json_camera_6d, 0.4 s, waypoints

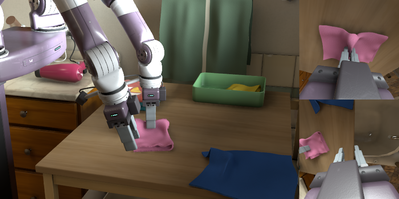R -44 99 1071, 28 83 48, -11 52 -84, 35. L 3 73 1346, 1 94 35, 3 34 -94, 10. Base. Camera 1383, -1 -94 -34
{"right": {"position": [-0.044, 0.099, 1.071], "rotation": [0.955, -0.184, -0.233, -0.105, 0.524, -0.845], "gripper": 0.035}, "left": {"position": [0.003, 0.073, 1.346], "rotation": [1.000, -0.017, 0.025, 0.029, 0.345, -0.938], "gripper": 0.010}, "base": [0.000, 0.000, 0.000]}

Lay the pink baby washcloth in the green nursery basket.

{"right": {"position": [-0.044, 0.099, 1.071], "rotation": [0.955, -0.184, -0.233, -0.105, 0.524, -0.845], "gripper": 0.035}, "left": {"position": [0.013, -0.007, 1.324], "rotation": [0.995, -0.044, 0.086, 0.096, 0.335, -0.937], "gripper": 0.006}, "base": [0.000, 0.000, 0.000]}
